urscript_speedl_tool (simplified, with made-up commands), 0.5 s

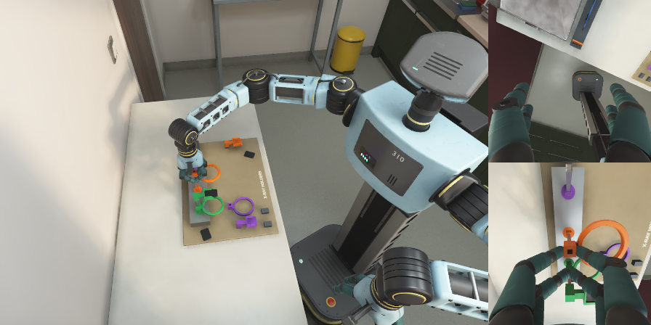R -171 913 662, 3 100 1, 99 -3 15, 11, tips 19 -13 130, 19 14 130, -19 5 127, -19 -5 127. L 248 711 170, 0 100 0, -52 0 86, 112, tips 19 66 131, 19 -66 131, -19 -66 131, -19 66 131. Base. Camera 1066, 0 78 62, 100 0 0

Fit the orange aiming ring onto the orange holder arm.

right: speedl(in_tool([0.000, -0.002, 0.048, 0.00, 0.00, 0.00]), a=5)
right: rq_move(255)
right: set_thumb([0.000, 0.000, 0.000])
right: set_index([0.000, 0.000, 0.000])
right: set_middle([0.000, 0.000, 0.000])
right: set_ring([0.000, 0.000, 0.000])
left: speedl(in_tool([0.000, 0.000, 0.000, 0.00, 0.00, 0.00]), a=5)
left: rq_move(0)
left: set_thumb([0.000, 0.000, 0.000])
left: set_index([0.000, 0.000, 0.000])
left: set_middle([0.000, 0.000, 0.000])
left: set_ring([0.000, 0.000, 0.000])
set_base([0.000, 0.000, 0.000])
